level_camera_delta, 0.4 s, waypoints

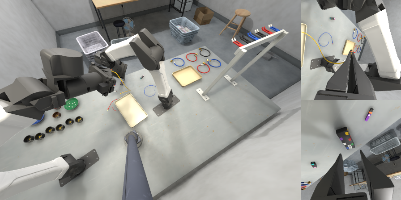R -216 583 491, 8 87 48, -96 -6 27, 38. L -178 316 308, 43 55 71, 43 -82 37, 3. Camera 626, 0 88 47, 100 0 0

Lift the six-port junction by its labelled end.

L500500500500500500497
